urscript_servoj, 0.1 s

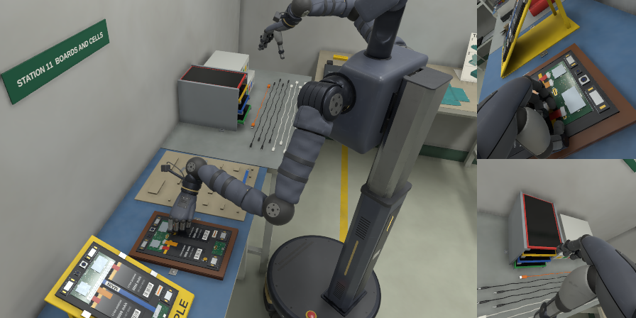R joints 109 27 -85 110 -106 93 -98, 504 -38 428, 0 0 -100, 100 0 0, 96, tips 15 -12 123, 21 106 124, 4 106 125, -13 107 122, -28 104 102. L joints -14 33 18 98 -3 -100 111, 301 589 17, 11 9 -99, 55 -83 -1, 11, tips 18 -29 107, 17 -66 108, 6 -44 74, -10 -40 66, -21 -39 60. Torso joints 738. Base. Camera -428 1020 957, 57 -55 -61, -67 -74 5
servoj([1.9024, 0.4712, -1.4772, 1.9237, -1.8505, 1.6186, -1.7090]) # right
rq_move(0) # right
set_thumb([0.015, -0.012, 0.123]) # right
set_index([0.021, 0.106, 0.124]) # right
set_middle([0.004, 0.106, 0.125]) # right
set_ring([-0.013, 0.107, 0.122]) # right
set_little([-0.028, 0.104, 0.102]) # right
servoj([-0.2481, 0.5696, 0.3189, 1.7163, -0.0534, -1.7425, 1.9409]) # left
rq_move(226) # left
set_thumb([0.018, -0.029, 0.107]) # left
set_index([0.017, -0.066, 0.108]) # left
set_middle([0.006, -0.044, 0.074]) # left
set_ring([-0.010, -0.040, 0.066]) # left
set_little([-0.021, -0.039, 0.060]) # left
set_torso([0.738])
set_base([0.000, 0.000, 0.0000])

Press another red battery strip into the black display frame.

servoj([-0.2496, 0.5743, 0.3272, 1.7343, -0.0489, -1.7603, 1.9333]) # left
rq_move(222) # left
set_thumb([0.018, -0.027, 0.107]) # left
set_index([0.018, -0.066, 0.108]) # left
set_middle([0.006, -0.044, 0.075]) # left
set_ring([-0.010, -0.041, 0.065]) # left
set_little([-0.021, -0.039, 0.059]) # left
